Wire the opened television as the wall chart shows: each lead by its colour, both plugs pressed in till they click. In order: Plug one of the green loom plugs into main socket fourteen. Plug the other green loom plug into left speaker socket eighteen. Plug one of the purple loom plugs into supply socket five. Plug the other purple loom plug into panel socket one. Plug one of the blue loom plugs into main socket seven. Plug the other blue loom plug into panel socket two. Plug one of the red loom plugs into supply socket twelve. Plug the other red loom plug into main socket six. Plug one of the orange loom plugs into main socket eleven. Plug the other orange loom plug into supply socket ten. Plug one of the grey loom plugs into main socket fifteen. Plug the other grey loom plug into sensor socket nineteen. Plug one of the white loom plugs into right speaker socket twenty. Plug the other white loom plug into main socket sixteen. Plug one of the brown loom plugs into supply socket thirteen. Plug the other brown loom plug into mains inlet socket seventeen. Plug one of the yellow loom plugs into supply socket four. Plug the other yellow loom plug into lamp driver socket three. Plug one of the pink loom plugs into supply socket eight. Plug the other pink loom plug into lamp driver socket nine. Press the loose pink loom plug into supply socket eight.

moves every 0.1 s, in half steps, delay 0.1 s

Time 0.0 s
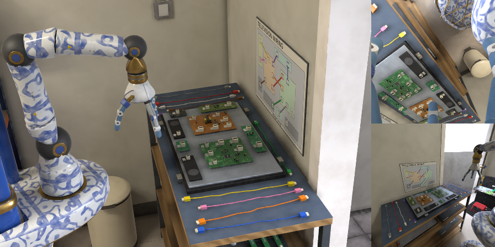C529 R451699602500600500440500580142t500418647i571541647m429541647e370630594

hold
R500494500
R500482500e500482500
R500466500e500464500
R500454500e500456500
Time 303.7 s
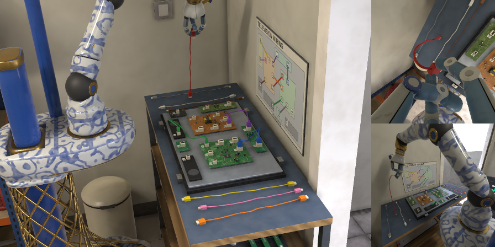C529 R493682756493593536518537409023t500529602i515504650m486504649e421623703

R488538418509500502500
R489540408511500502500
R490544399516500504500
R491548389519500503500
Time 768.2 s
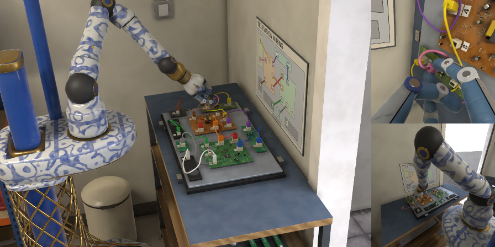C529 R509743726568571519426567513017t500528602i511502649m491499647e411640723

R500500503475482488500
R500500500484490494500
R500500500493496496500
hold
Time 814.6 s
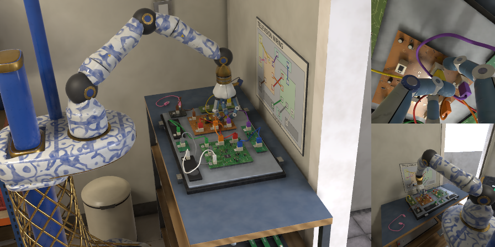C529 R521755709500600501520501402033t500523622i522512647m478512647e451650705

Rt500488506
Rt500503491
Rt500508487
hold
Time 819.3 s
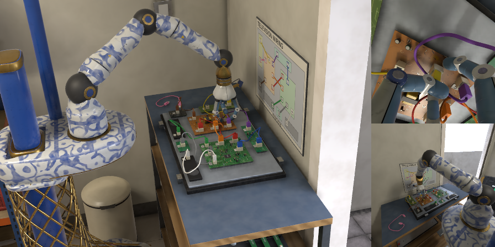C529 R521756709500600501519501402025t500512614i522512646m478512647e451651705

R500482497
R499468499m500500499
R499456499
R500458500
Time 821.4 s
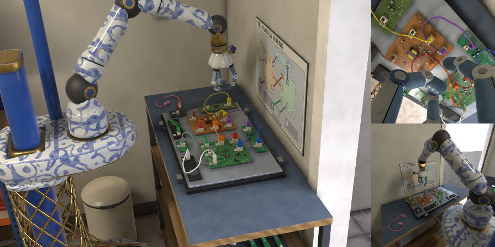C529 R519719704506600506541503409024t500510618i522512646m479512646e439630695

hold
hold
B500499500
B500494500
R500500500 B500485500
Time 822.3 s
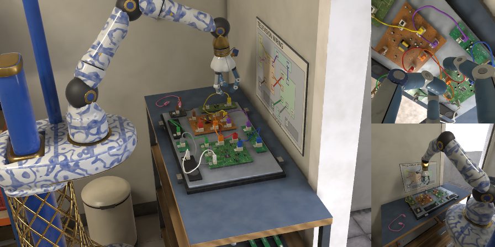C529 R522719690505600506540503409024t500510618i522512646m479512646e442630679

B499447499
B499445499
B499447499
R500500500500498500500 B499450499
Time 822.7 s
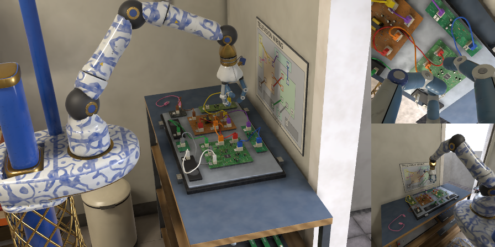C529 R527719667505600506540504408023t500510618i522512646m479512646e447630655

R499500501 B499454499
B499462500
B499472500
B500482500
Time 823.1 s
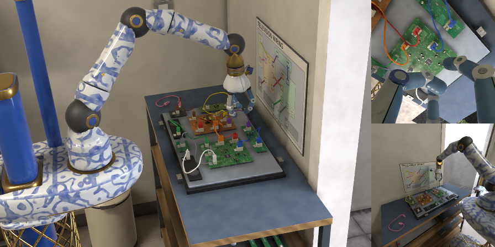C529 R530719649505600506541504409024t500510618i522512646m479512646e449630641

B500492500
hold
hold
hold
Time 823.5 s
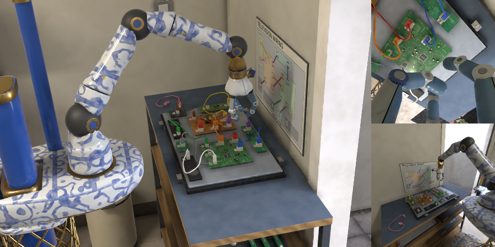C529 R531719645505600506541504409024t500510618i522512646m479512646e450630636

hold
R492500512501492499500
R481500526503482494500
R468500547504470490500
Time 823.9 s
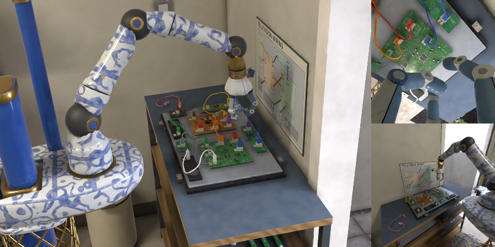C529 R530719646505600507543504410024t500510618i522512646m479512646e450630636

R454500571507456487500
R440500592508446483500
R431502605509440478500
R426504614506438476500
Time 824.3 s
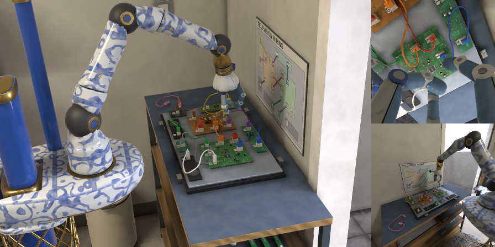C529 R520719661513598514569501428023t500510618i522512646m479512646e440624636

R424506618505438474500
R423508619503440473500
R422508621502442472500
R423508619500444470500
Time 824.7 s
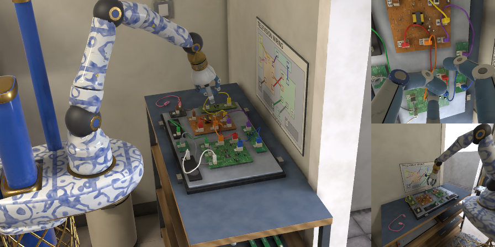C529 R503721688523594526594486467024t500510618i522512646m479512646e430619635

R422508621500442467500
R423508619499444466500
R423508619497446465500
R424512618496450466500
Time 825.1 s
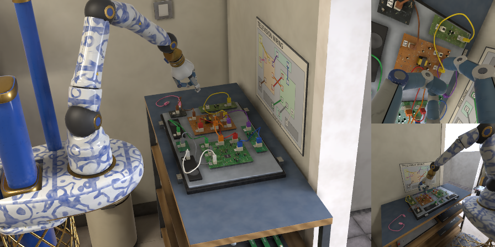C529 R486722714532588536592463509024t500510618i522512646m479512646e422620642

R430516609496456466500
R439526593496462469500
R450536576496472478500
R464546560498482485500
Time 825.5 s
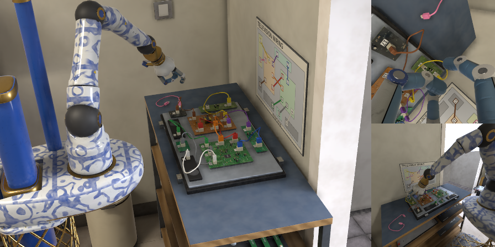C529 R470726738538580545572443540024t500510618i522512646m479512646e411627655

R471554549500486489500
R472554545500490489500
R475556542498490490500
R474556544498490490500
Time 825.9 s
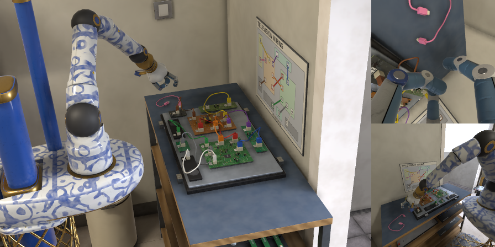C529 R463737750541577548560437549023t500510618i522512646m479512646e404638666

R476556541500492492500
R476550538500492492500
R480542531498492493500
R485530522
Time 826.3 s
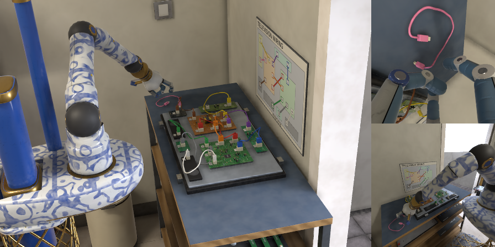C529 R457750760542575550552434555024t500510618i522512646m479512646e398650675

R492518514500498497500
hold
R500502500501498499500
hold
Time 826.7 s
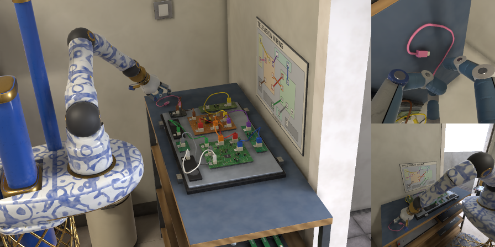C529 R455754763543575551549434556024t500510618i522512646m479512646e396656677

hold
R499498499t500511485
Rt500515483
Rt500514485
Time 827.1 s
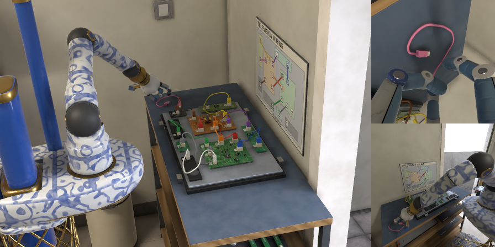C529 R455754763543574551549433556027t500515611i522512646m479512646e396655677

Rt500509492
Rt500505498
Rt500503500
Rt500501502
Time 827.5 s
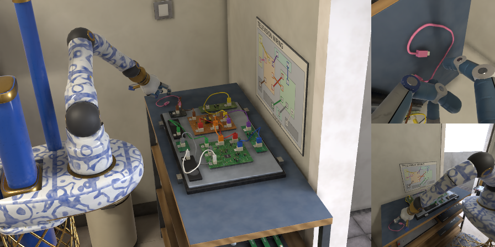C529 R455754763543574551549433556036t500528601i522512646m479512646e396655677

hold
R500500500t500500501
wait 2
R501508499499498501500
R504520498497496500500
R506532500497492500500
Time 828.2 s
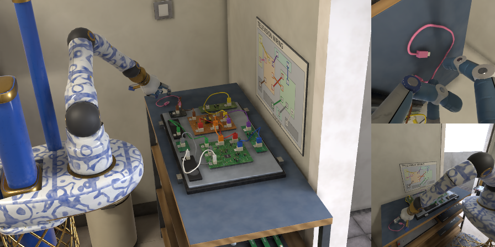C529 R455756763542575551549434557036t500528602i522512646m479512646e397656678

R504542498497490500500
R506538497497492500500
R503530497497496500500
R500518500
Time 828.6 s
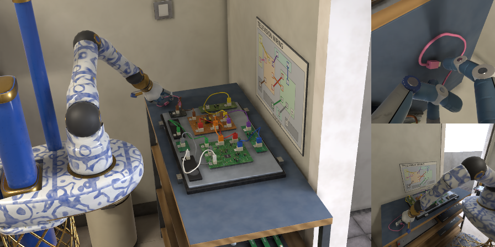C529 R456763763539576552545435561036t500528602i522512646m479512646e401659680

R500512500
hold
hold
hold
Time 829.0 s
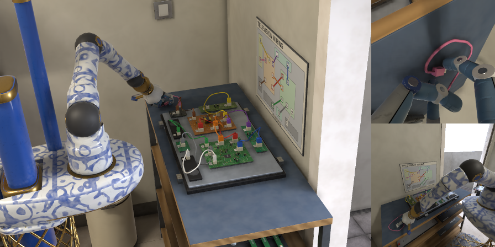C529 R456766763539576551545435562036t500528602i522512646m479512646e401662680

Ri492495501m508495501
hold
Ri492495501m508495501
Ri489494498m510494498
Ri489494498m509495498
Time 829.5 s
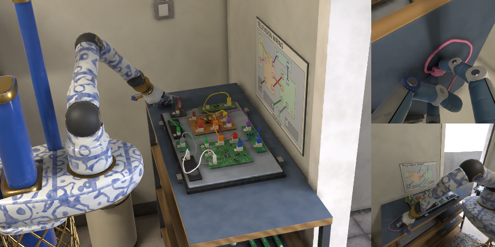C529 R456766763539576551545435562026t500528602i516509648m485508647e401661680

Ri489494497m510495497
Ri487493496m513494496
Rm514495495
hold
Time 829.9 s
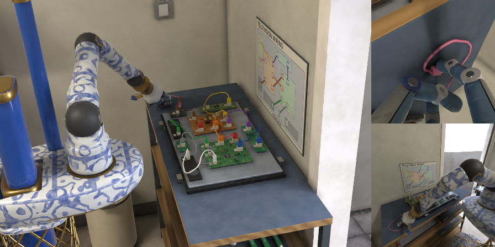C529 R456766763539576552545435561021t500528602i513507649m488505648e401661680

Rm514496494
Ri487494494
hold
R500502500
R500490500
R500476500
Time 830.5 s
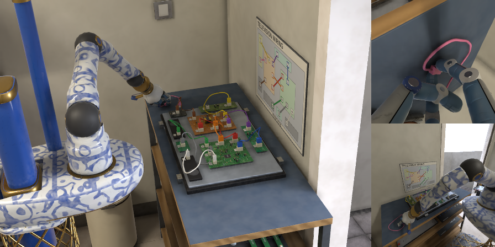C529 R456765763539576552545435562020t500528602i513505650m489503649e401660680

R501468499
R500468500
R500480500
hold
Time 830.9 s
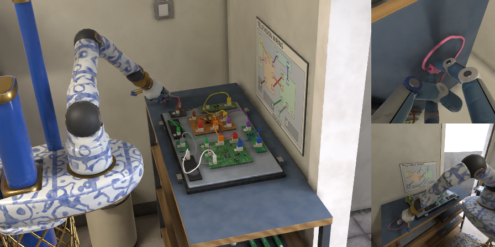C529 R456760763539576552545435562019t500528602i513504650m490502648e401657678

hold
hold
hold
hold
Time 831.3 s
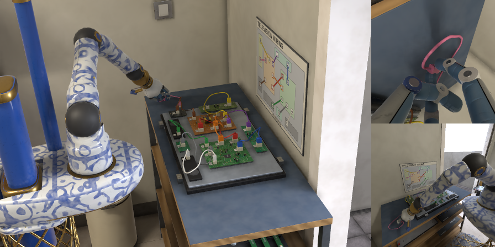C529 R456759763539576551545435562019t500528602i513504650m490502648e401656678

hold
hold
hold
hold
